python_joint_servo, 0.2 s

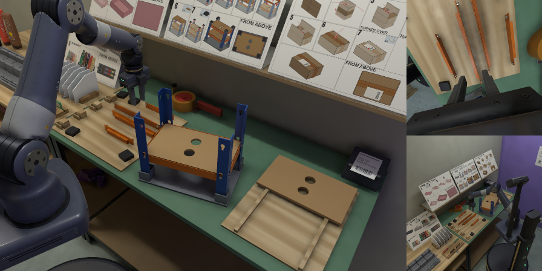R joints -36 46 72 0 61 -75, 486 307 156, 1 -1 -100, 93 36 0, 36. Torso joints 541. Base. Camera 120 -721 817, 43 66 -62, 85 -53 2
arm.servo_j([-0.626, 0.810, 1.263, -0.009, 1.065, -1.304])
arm.gripper.move(0.036)
torso.move(0.541)
base.move(0.000, 0.000, 0.000)

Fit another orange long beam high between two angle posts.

arm.servo_j([-0.673, 0.876, 1.270, -0.006, 0.990, -1.259])
